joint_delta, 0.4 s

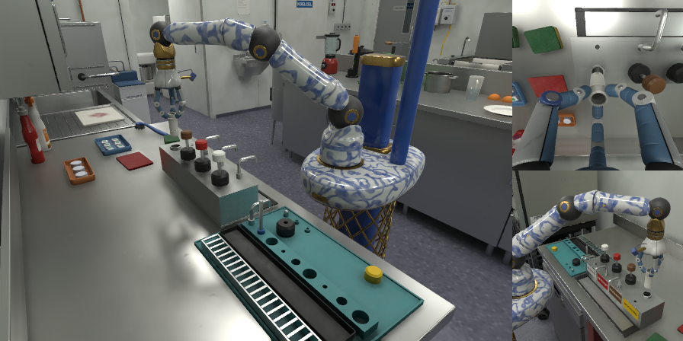R joints 37 46 -34 51 25 89 -112, 422 -454 1130, 1 1 -100, 65 76 1, 25, tips 0 -19 146, 18 10 146, -18 10 147. Torso joints 586. Base. Camera 993 511 1429, -64 -63 -43, -70 72 -1

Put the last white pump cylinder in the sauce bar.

R491500501538499462494485t500511495i482490491m518492491 B500500500
